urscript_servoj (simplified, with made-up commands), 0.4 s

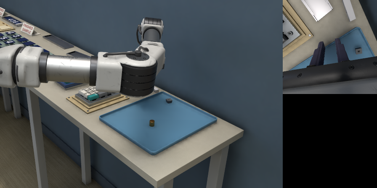R joints 31 85 -89 91 -90 80 -22, 782 185 64, 3 20 -98, 99 -14 1, 26. Torso joints 626. Base. Camera 225 -798 593, 43 78 -45, 88 -47 3
servoj([0.5449, 1.4874, -1.5509, 1.5960, -1.5794, 1.3973, -0.3916])
rq_move(195)
set_torso([0.626])
set_base([0.000, 0.000, 0.0000])

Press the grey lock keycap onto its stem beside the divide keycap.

servoj([0.7583, 1.2229, -1.4057, 1.4324, -1.4056, 1.1945, -0.8857])
rq_move(194)
set_base([0.000, 0.000, 0.0003])
